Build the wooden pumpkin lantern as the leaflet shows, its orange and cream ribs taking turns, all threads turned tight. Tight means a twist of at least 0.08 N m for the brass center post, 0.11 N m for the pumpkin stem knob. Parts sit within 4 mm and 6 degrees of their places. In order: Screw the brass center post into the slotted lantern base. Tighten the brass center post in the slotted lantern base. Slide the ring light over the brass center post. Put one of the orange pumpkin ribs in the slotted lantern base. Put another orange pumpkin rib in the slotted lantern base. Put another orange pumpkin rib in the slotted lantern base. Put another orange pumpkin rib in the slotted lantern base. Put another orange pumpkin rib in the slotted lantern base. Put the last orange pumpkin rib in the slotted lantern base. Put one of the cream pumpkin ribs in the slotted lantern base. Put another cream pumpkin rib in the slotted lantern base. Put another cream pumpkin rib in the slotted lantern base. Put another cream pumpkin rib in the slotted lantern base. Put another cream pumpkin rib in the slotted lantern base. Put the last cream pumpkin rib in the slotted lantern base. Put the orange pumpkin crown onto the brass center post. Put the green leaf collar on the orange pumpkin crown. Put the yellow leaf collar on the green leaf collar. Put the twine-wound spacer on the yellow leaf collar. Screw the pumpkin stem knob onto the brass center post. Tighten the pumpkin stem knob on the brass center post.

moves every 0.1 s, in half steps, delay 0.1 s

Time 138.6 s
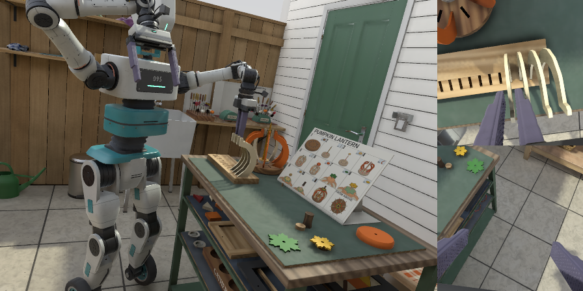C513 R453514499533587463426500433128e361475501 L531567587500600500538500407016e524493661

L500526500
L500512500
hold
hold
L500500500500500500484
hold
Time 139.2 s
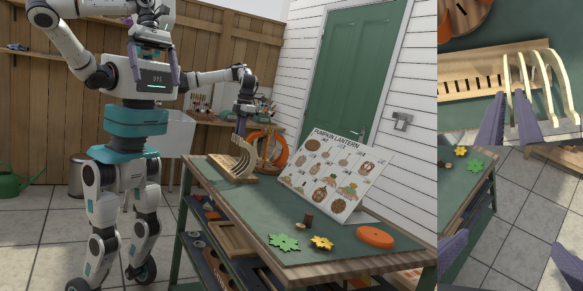C513 R453514499533587463426500433128e361475501 L530571586500600500538500407016e525496661

hold
hold
hold
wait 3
L500480500
L500458500
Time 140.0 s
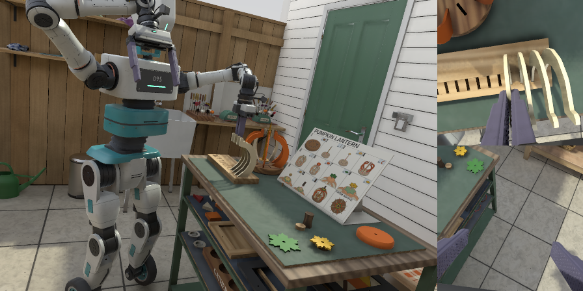C513 R453514499533587463426500433128e361475501 L530571586500600500538500407005e525496661

L500446500e491474500
L504442503
L522430520502504499500
L545420540501508497500
L562414556501512497500
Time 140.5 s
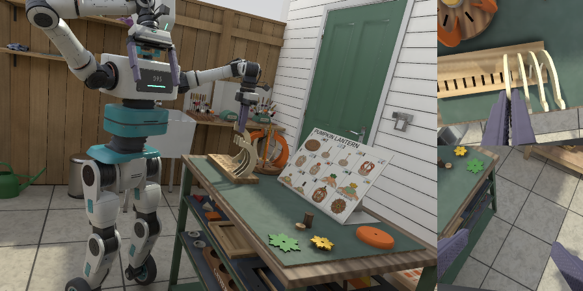C513 R452514498533587463426500433128e361475501 L533556588501600501537500407005e523490662

L570412563501514497500e488482533
L574414566501514497500e487482527
L577418568503516496500e488484517
L581422571503518496500e491486509
L583428575503518496500e492484502
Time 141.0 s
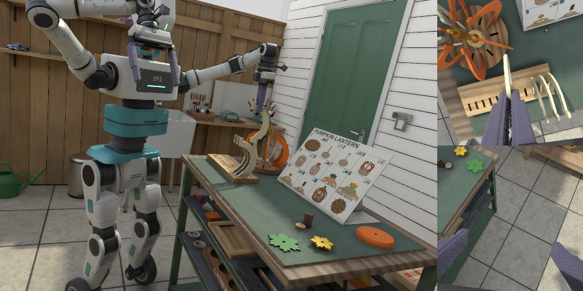C513 R452514498533587463426500433128e361475501 L551533605503600500524499403005e520486671

L586436577503518496500e494484492
L588446576502518495500e495486482
L588466572502518495500e499492476
L583490566502516495500e507498470
L573526551503516496500e510512479
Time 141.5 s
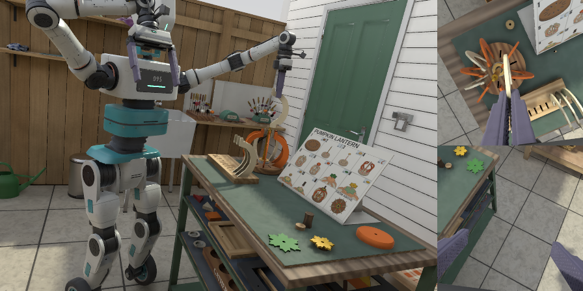C513 R452514499533587463426500433128e361475501 L574517626504600499507499400005e519483668

L559560533503516496500e515528495
L544590516504514498500e518540513
L529610503501512502500e517548525
L514622497499510503500e519552533
L505624493500510504500e513552529
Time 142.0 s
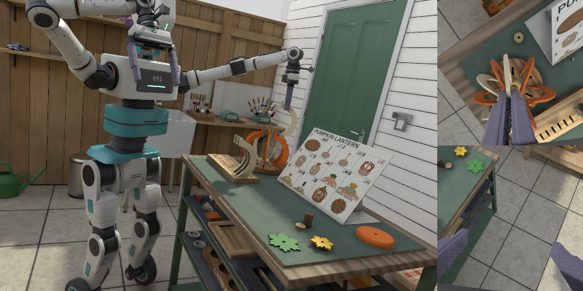C513 R453514499533587463426500433128e361475501 L588535634504600500493500400005e522491668

L498614492500508504500e510546524
L494598492500506504500e505540520
L496564496e504524512
L499532498
L500510500
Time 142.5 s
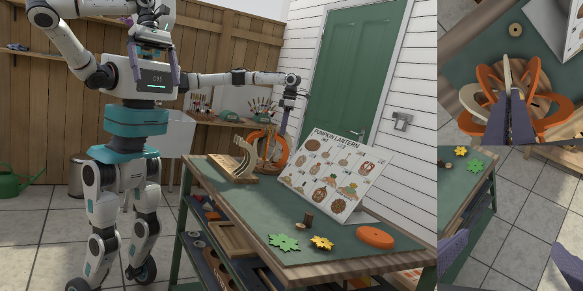C513 R453514499533587463426500433128e361475501 L588563632501600500486500401005e525502674

hold
hold
hold
L499504498500502500500
L501508497
L501508497
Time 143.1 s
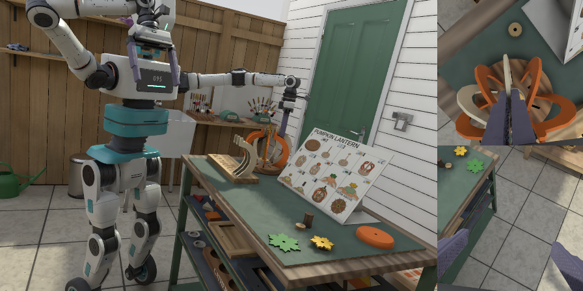C513 R453514499533587463426500433128e361475501 L588564632501600500486500401005e525503674

L499506498
L500510500
L501516502
L500522500
L500524500
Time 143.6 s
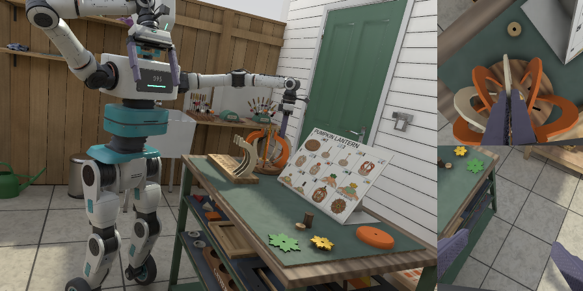C513 R452514499533587463426500433128e361475501 L588567632501600500486500401005e525504674

L500516500
hold
hold
hold
L500504500500500500511
hold
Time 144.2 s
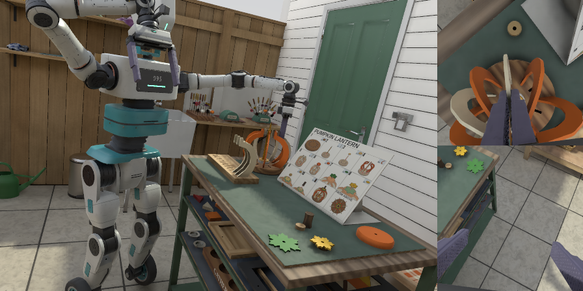C513 R452514499533587463426500433128e361475501 L588570632501600500486500401005e526506674

hold
hold
hold
hold
hold
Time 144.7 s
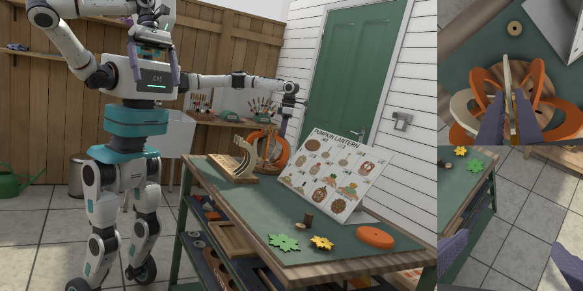C513 R453514499533587463426500433128e361475501 L588571632501600500485500401016e526506675

hold
hold
hold
hold
L500474500
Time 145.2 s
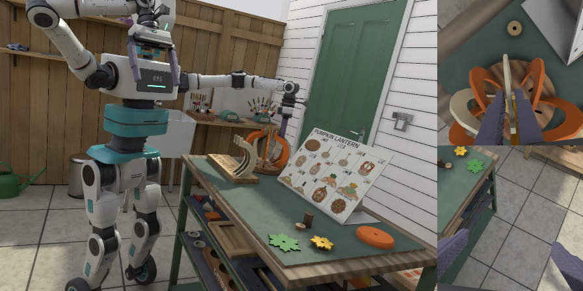C513 R453514499533587463426500433128e361475501 L588571632501600500486500401016e526506675

L500448500
L500436500
L496436497
L478446480500494500500
L459462458500488500500e493474499
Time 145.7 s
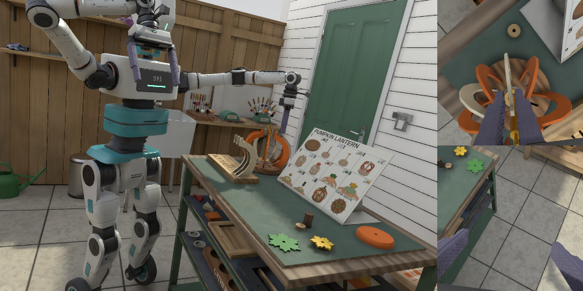C513 R453514499533587463426500433128e361475501 L588558632501600500486500401016e525501673

L441478440501484502500
L425490428501480502500
L417500421500476500500
L412508419498474501500e498488492
L409512418498476501500e500486482
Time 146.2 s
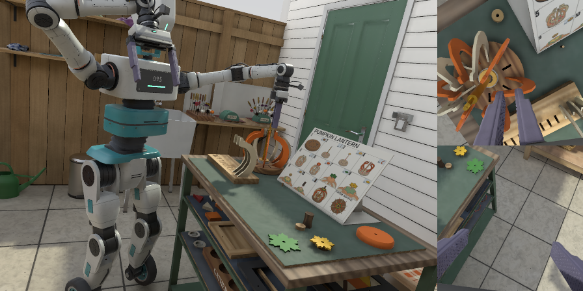C513 R453514499533587463426500433128e361475501 L571553615502600501502501400016e524497673

L410516416498476501500e501486470
L411520417499476503500
L416520424499476503500
L424520429497478504500
L430518437498480501500
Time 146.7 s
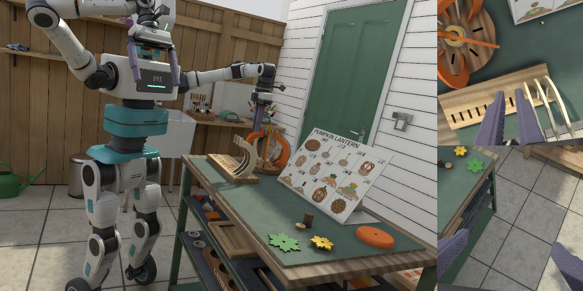C513 R453514498533587463425500433128e361475501 L547557593501600501525501403016e524494664

L442516447498484501500e497490463
L454512458498488501500
L475506477
L492502493498498501500
hold
